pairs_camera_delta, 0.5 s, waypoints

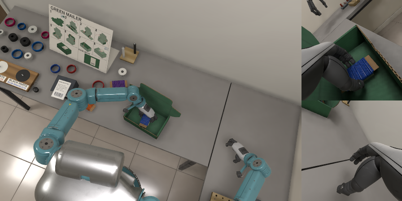R 428 276 1255, -6 36 93, -28 -90 33, 72, tips 15 3 125, 21 90 126, 4 91 125. L -24 105 1404, -10 43 90, -90 -42 10, 48, tips 15 -13 125, 21 -76 125, 4 -76 125. Base. Camera 1381, 5 -36 -93

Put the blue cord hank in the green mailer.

R: position x=+0 y=+0 z=+0 grip=+1 thumb thumb_x=+0 thumb_y=+0 thumb_z=+0 index index_x=+0 index_y=+0 index_z=+0 middle middle_x=+0 middle_y=+0 middle_z=+0 | L: position x=+0 y=+0 z=+0 grip=+16 thumb thumb_x=+0 thumb_y=+9 thumb_z=+0 index index_x=+0 index_y=-11 index_z=+0 middle middle_x=+0 middle_y=-11 middle_z=+0
